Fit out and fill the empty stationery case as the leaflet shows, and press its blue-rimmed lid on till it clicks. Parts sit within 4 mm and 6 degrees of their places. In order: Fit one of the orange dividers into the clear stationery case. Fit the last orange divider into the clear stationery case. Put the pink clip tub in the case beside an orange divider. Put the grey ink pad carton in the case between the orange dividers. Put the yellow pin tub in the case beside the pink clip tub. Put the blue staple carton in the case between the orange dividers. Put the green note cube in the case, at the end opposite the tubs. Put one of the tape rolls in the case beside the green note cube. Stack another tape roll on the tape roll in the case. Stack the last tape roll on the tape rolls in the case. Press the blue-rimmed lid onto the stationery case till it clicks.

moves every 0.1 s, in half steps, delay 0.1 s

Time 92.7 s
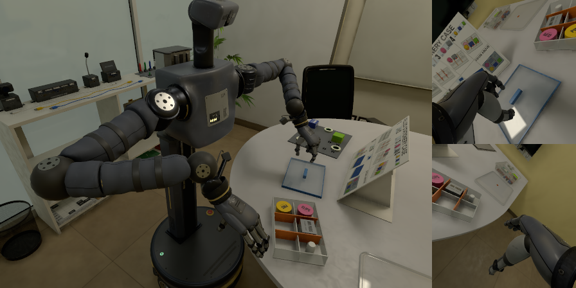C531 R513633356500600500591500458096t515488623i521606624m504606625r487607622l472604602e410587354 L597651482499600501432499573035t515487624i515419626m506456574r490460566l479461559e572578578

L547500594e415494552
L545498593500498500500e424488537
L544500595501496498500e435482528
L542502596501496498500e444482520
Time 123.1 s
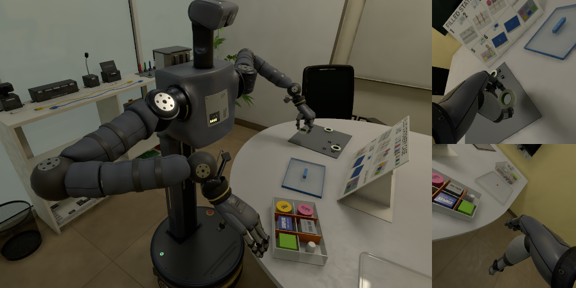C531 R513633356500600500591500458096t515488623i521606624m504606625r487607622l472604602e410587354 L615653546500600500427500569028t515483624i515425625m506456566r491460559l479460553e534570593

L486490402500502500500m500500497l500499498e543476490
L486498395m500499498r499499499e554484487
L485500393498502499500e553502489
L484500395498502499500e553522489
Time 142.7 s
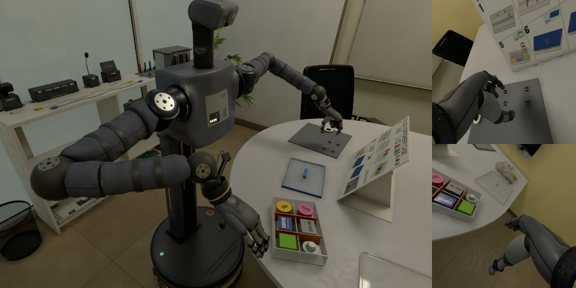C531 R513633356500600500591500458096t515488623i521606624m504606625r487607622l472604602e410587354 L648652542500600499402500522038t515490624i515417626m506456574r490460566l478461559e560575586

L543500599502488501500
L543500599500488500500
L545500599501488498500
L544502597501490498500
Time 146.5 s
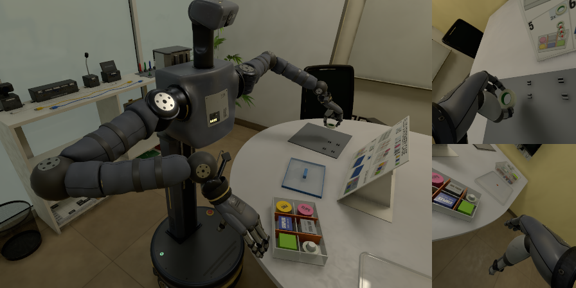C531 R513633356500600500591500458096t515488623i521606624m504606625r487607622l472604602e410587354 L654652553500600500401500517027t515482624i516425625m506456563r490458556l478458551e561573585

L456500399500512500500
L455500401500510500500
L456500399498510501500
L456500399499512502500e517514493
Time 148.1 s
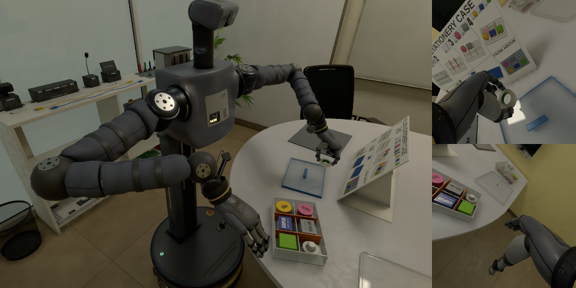C531 R513633356500600500591500458096t515488623i521606624m504606625r487607622l472604602e410587354 L613652464500600500413500550027t515482624i516425625m506456563r490458556l478458551e593583556

L455502401500512500500
L457500401500512500500
L455500401500510500500
L455500401500510500500e530514396
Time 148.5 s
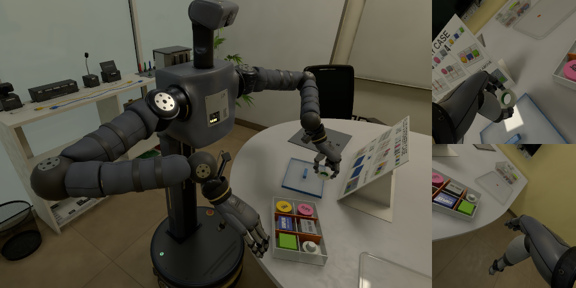C531 R513633356500600500591500458096t515488623i521606624m504606625r487607622l472604602e410587354 L603652442499600500418500557027t515482624i516425625m506456563r490458556l478458551e602589535

L455500401500512500500e522508394
L457498399498512499500
L457498399498512499500
L455500401500512500500
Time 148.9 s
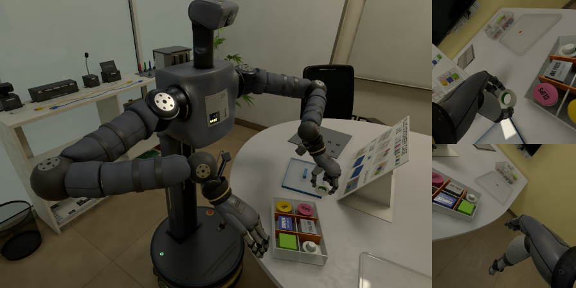C531 R513633356500600500591500458096t515488623i521606624m504606625r487607622l472604602e410587354 L593652420499600500423500564027t515482624i516425625m506456563r490458556l478458551e605591511

L455500401500512500500e490506395
L455500401498510499500e485502399
L455498401498510499500e478502401
L457498401500512500500
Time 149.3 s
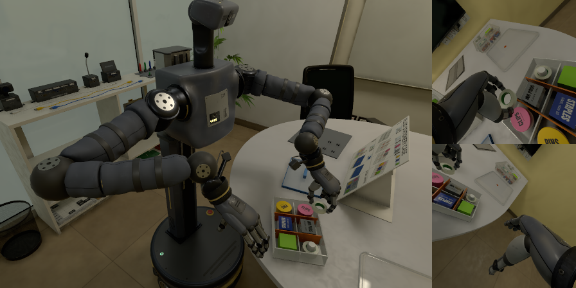C531 R513633356500600500591500458096t515488623i521606624m504606625r487607622l472604602e410587354 L583652398499600500429500570027t515482624i516425625m506456563r490458556l478458551e601593488

L457500401500512500500
L459508408498510499500
L464518420498510499500t502488499i500512498m500499500r500499500
L478528449e472512456
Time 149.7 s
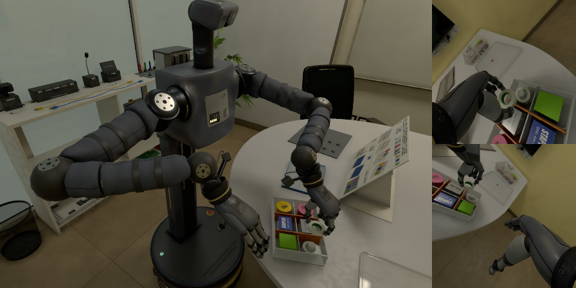C531 R513633355500600500591500458096t515488623i521606624m504606625r487607622l472604602e410587354 L574654378499600500435499576027t515483624i515425625m506456563r490458556l478458551e592595470

L492532479498502499500
L499522496
hold
hold
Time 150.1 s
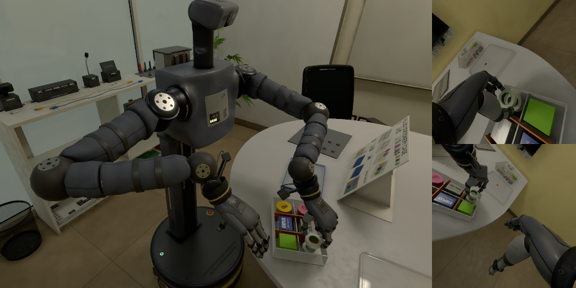C531 R513633356500600500591500458096t515488623i521606624m504606625r487607622l472604602e410587354 L572658375500600500436500577028t516483625i514425625m506455563r490457556l478458551e590597467

hold
hold
hold
Lt499488498i502512498
hold
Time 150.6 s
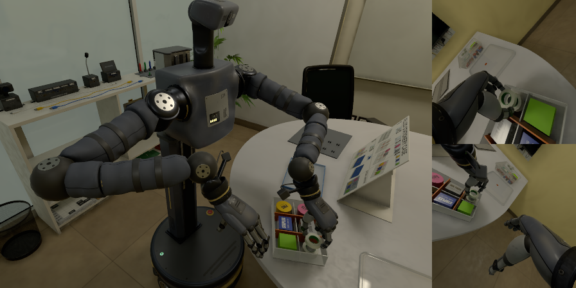C531 R513633356500600500591500458096t515488623i521606624m504606625r487607622l472604602e410587354 L572658375500600500436500577028t516483625i514425625m506455563r490457556l478458551e590597467

L500510500
L500528500
L499532502
L499522502
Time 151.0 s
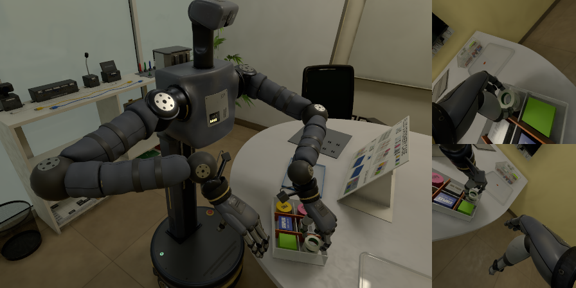C531 R513633355500600500591500458096t515488623i521606624m504606625r487607622l472604602e410587354 L572663375500600500436500577028t515482624i515425625m506455563r490457556l478458551e589600467

L500508500500502500500t501494499i501506499
L500504500t501500500i500501500
Lt500501500i500498500
Lt500502500i500497500
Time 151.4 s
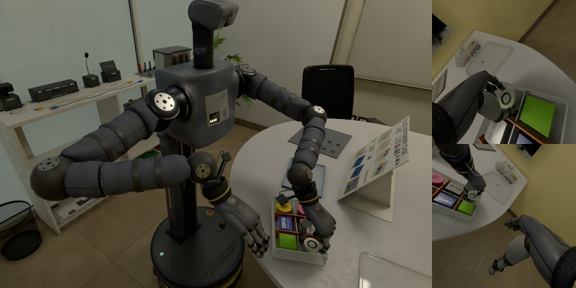C531 R513633355500600500591500458096t515488623i521606624m504606625r487607622l472604602e410587354 L572664375500600500437500577030t515484625i515423625m506455563r490457556l478458551e589601467

Lt500503500i500497500
hold
Lm500501504r500500503l501502502
L500488500m500501506r500501504l500501503
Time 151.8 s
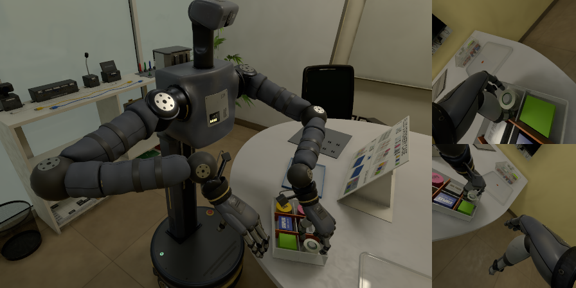C531 R513633355500600500591500458096t515488623i521606624m504606625r487607622l472604602e410587354 L572664375500600500437500577034t515487625i515421625m506455564r490457557l478459551e589601467

L499470502t500499500m500500506r500502507l501502506
L504454516500506500500m500500506l500501504e519472518
L510442536500516500500m500500505r500499503l500500502e535460542
L518452564500524500500t500508500i500491500m500501504r500500502l500500502e546464570
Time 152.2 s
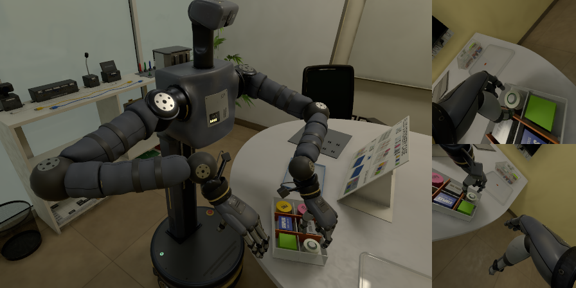C531 R513633355500600500591500458096t515488623i521606624m504606625r487607622l472604602e410587354 L573655379500600500441500581033t515486625i515421625m506456572r490459563l478460557e594595472

L523474589499530502500t500510500i500490500r500500502e549474599
L525492604501534502500m500500501
L526500608502534501500r500501501l501500501
L526500608500534500500r500501501
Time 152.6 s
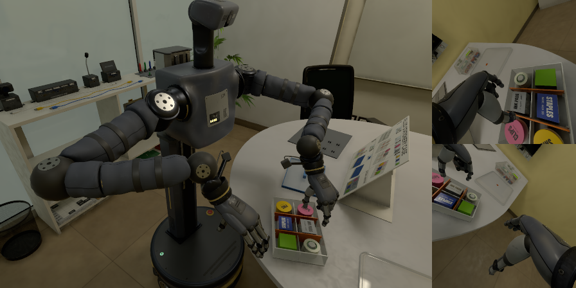C531 R513633356500600500591500458096t515488623i521606624m504606625r487607622l472604602e410587354 L579652400500600500462500593047t515496625i515411625m506457574r490459565l478460558e603591496

L526500606500534500500
L526500606502534501500l500501501e505472623
L528500609502534501500e494468617
L528500607499532502500e483470616
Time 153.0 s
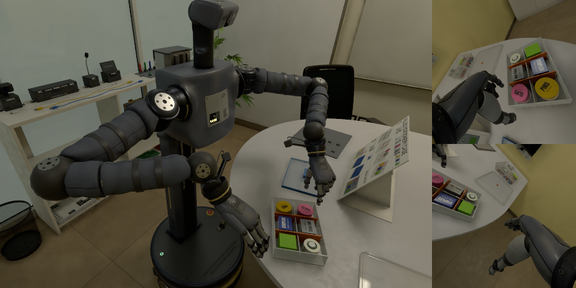C531 R513633356500600500591500458096t515488623i521606624m504606625r487607622l472604602e410587354 L585652424500600500487500599048t515496624i515411625m506456574r490460566l479461560e605586523

L526500606499532502500
L526500606502534501500
L528502607502534501500
L528502607500534500500
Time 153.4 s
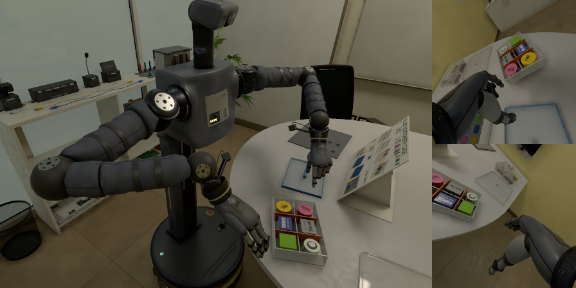C531 R513633356500600500591500458096t515488623i521606624m504606625r487607622l472604602e410587354 L591652447500600500512500599048t515496624i515411625m506456574r490460566l478461560e598581547

L528502607500534500500
L525510597502534501500
L521526584502532501500
L515538559502524501500
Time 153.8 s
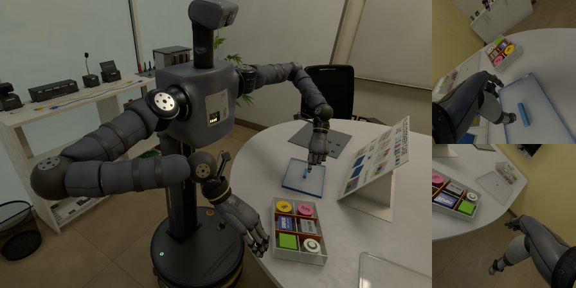C531 R513633356500600500591500458096t515488623i521606624m504606625r487607622l472604602e410587354 L597654469499600500536501593048t515496624i515411625m506456574r490460566l479461560e589581562

L508542530
L503534509501504498500
hold
hold
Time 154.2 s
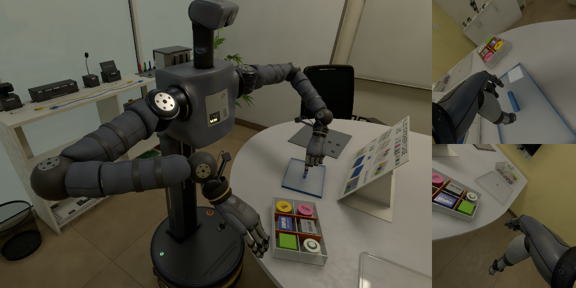C531 R513633356500600500591500458096t515488623i521606624m504606625r487607622l472604602e410587354 L598661472500600500541500591048t515496624i515411625m506456574r490460566l479461560e588582562

L498500499
hold
hold
hold
L500512500
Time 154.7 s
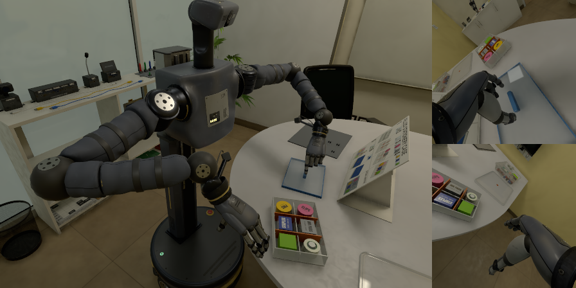C531 R513633356500600500591500458096t515488623i521606624m504606625r487607622l472604602e410587354 L598661472500600500541500591048t515496624i515411625m506456574r490460566l479461560e588582562

L500524500
L500530500
L500530500t500496500i500504500
L499524502i500505500
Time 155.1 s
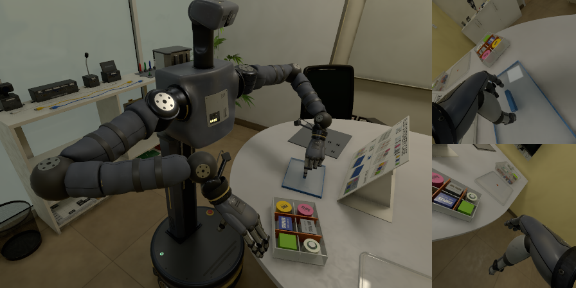C531 R513633356500600500591500458096t515488623i521606624m504606625r487607622l472604602e410587354 L598666472500600500541500591048t515496624i515411625m506456574r490460566l479461560e590584561

L500514500t500496500i500505500
L500508500t500496500i500505500
L500504500t500496500i500505500
Li500505500
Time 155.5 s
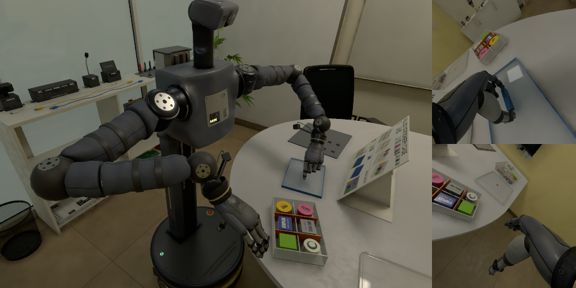C531 R513633356500600500591500458096t515488623i521606624m504606625r487607622l472604602e410587354 L598669472500600500541500591039t515491624i515417625m506456574r490460566l479461560e590585560

Lt500498500i501503500
Lt500491500i501509500m500500498r500499498l500499498
Lt501484499i502515499m500500497r500500497l501500497
L500496500t501482498i501517498m500500497r500500497l501499497
L500482500t501481498i501518497m500500497r500500497l501499497
L500464500m500500497r500500497
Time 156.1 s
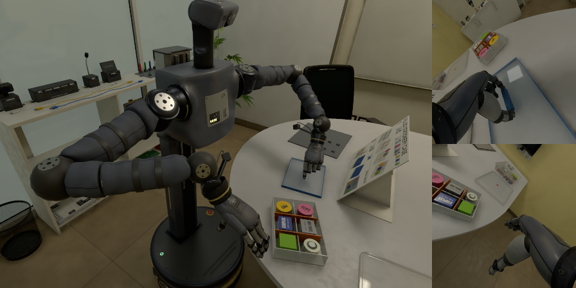C531 R513633356500600500591500458096t515488623i521606624m504606625r487607622l472604602e410587354 L598669472500600500541500591036t515489625i515420626m506456571r490460563l479461557e590584560

L500446500i502518497m500500497r500500497l500500498
L497432495m500500497r500500497l500500498
L490430478500496500500
L484438457502494501500m500500497r500499497l500499498e512486487
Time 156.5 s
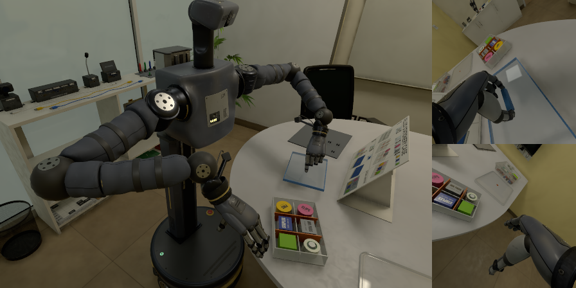C531 R513633356500600500591500458096t515488623i521606624m504606625r487607622l472604602e410587354 L597656471500600500540500592036t515489625i515420625m506456567r490460559l479460554e588581563

L474460434502494501500e533486462
L465484414500492500500m500500497l500499498e541496439
L462494405500492500500e545504426
L462498405499492502500m500499498r500499499l500499499e546498418
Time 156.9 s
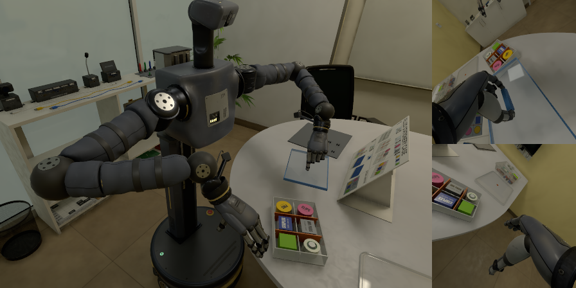C531 R513633355500600500591500458096t515488623i521606624m504606625r487607622l472604602e410587354 L591649456500600501535499594036t515489625i515420625m506456564r490459557l478459551e596580551

L462500405498490501500e540500410
L462498405498490499500e534504408
L460498404500492500500t502481498r499498499e530500401
L462500405500492500500
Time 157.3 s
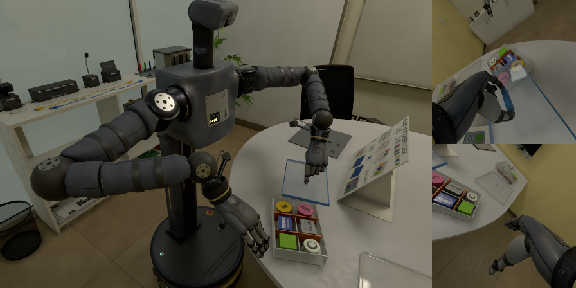C531 R513633356500600500591500458096t515488623i521606624m504606625r487607622l472604602e410587354 L582649435500600501529499596037t515489625i515420625m506455562r490458556l478458551e604580530

L462500405498490499500
L462500405498490499500
L461498407500490500500
L463500407500492500500e495506400
